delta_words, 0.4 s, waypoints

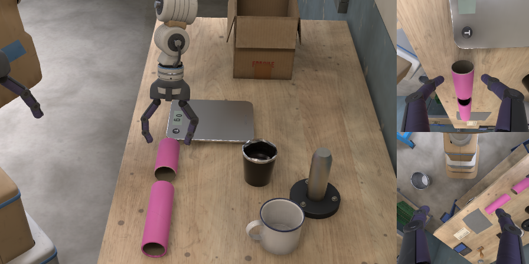R -332 564 692, 0 100 0, 75 0 67, 126, tips 0 -74 146, 0 74 147. L -74 836 989, -5 94 -33, 100 3 -6, 73, tips 0 44 146, 0 -45 147. Camera 894, 0 64 77, 100 0 0

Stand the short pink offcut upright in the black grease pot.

R right 0 L left 1 down 26 near 10 tipaway 0 close 20t500491500i500512500
